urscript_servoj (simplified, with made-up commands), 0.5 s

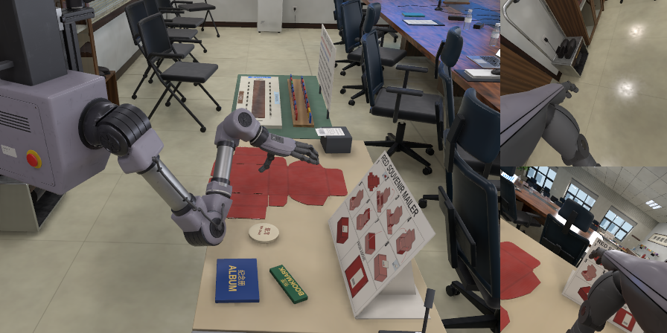R joints 13 26 122 -19 -105 55, 457 -479 986, 20 -20 -96, 43 -86 27, 96, tips 15 -37 107, 29 133 104, 5 134 105, -19 133 101, -45 125 81. L joints 35 33 73 20 -103 64, 536 541 874, -6 -43 -90, -24 -87 43, 96, tips 15 38 107, 29 -132 105, 5 -133 106, -19 -133 102, -45 -124 83. Torso joints 396. Base. Camera -718 -944 1664, 78 40 -47, 46 -89 1
right: servoj([0.2237, 0.4490, 2.1363, -0.3307, -1.8344, 0.9658])
right: rq_move(0)
right: set_thumb([0.015, -0.037, 0.107])
right: set_index([0.029, 0.133, 0.104])
right: set_middle([0.005, 0.134, 0.105])
right: set_ring([-0.019, 0.133, 0.101])
right: set_little([-0.045, 0.125, 0.081])
left: servoj([0.6098, 0.5834, 1.2812, 0.3407, -1.7994, 1.1138])
left: rq_move(0)
left: set_thumb([0.015, 0.038, 0.107])
left: set_index([0.029, -0.132, 0.105])
left: set_middle([0.005, -0.133, 0.106])
left: set_ring([-0.019, -0.133, 0.102])
left: set_little([-0.045, -0.124, 0.083])
set_torso([0.396])
set_base([0.000, 0.000, 0.0000])

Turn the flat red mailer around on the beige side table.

right: servoj([0.2326, 0.1107, 1.9897, -0.5733, -1.8085, 0.8881])
right: set_thumb([0.016, -0.038, 0.107])
left: servoj([0.6094, 0.5834, 1.2815, 0.3421, -1.7998, 1.1142])
left: set_thumb([0.015, 0.038, 0.106])
left: set_index([0.029, -0.133, 0.105])
left: set_ring([-0.019, -0.133, 0.101])
left: set_little([-0.045, -0.125, 0.082])
set_base([0.000, 0.000, -0.0001])
